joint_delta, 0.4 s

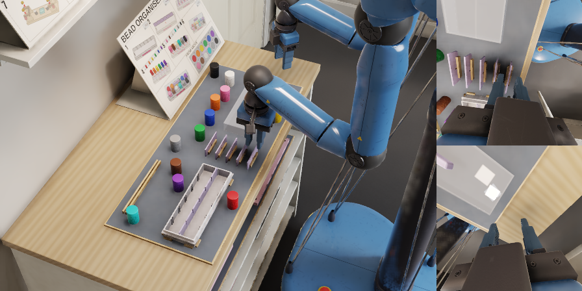R joints 0 -4 112 0 -108 -45, 404 -216 81, 0 0 -100, 70 -71 0, 46. L joints -15 -10 116 0 -106 -75, 360 144 72, 0 1 -100, -100 0 0, 22. Torso joints 763. Base. Camera -40 1305 1344, 28 -63 -72, -92 -40 -1

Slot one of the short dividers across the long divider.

L493498493504510508500
